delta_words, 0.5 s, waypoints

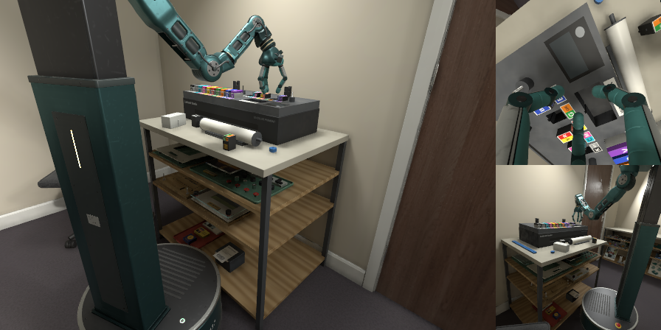R 93 126 1125, 0 100 0, -97 0 23, 49, tips 0 -33 153, 28 16 153, -28 16 153. Base. Camera 1107, 1 38 92, 100 -2 0

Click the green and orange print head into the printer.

R left 114 down 57 near 136 tipaway 1 ccw 3 tipright 1 open 1t500500500i500500500m500500500 B500500500
